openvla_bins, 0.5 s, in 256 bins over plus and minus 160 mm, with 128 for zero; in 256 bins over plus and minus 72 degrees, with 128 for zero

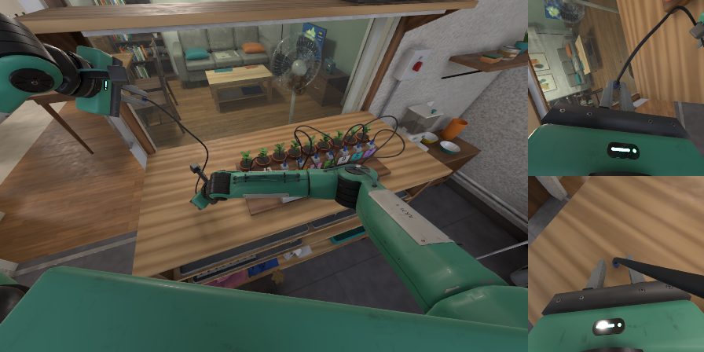R -255 83 680, -62 26 74, 44 -67 60, 39. L -309 -195 438, 12 -17 98, -23 95 20, 11. Base. Head 6 49. Camera 604, 0 -65 -76

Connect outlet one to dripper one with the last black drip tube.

128 128 128 128 128 128 1 128 128 128 128 128 128 0 128 128 128 128 128
